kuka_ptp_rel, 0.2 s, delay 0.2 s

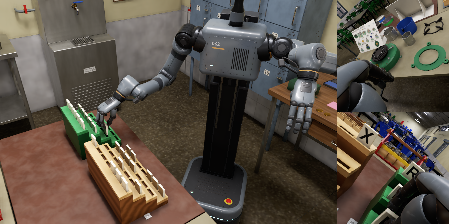R joints -15 23 11 119 -2 -65 38, 474 -489 129, 20 -12 -97, 78 -59 23, 2, tips 16 37 123, 24 56 124, 6 55 124, -13 42 57. L joints 27 82 -7 133 69 -84 51, 519 277 380, 0 0 -100, -100 0 0, 96, tips 17 13 122, 29 -106 123, 6 -107 125, -18 -107 121. Torso joints 712. Camera 1431 130 954, -79 -26 -56, -32 95 1

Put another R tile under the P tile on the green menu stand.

R: PTP_REL {A1 -0.50, A2 0.47, A3 0.14, A4 -0.46, A5 1.48, A6 1.54, A7 -1.17}
R: GRIP(0.0)
L: PTP_REL {A1 0.00, A2 0.02, A3 0.03, A4 0.05, A5 0.01, A6 -0.03, A7 0.04}
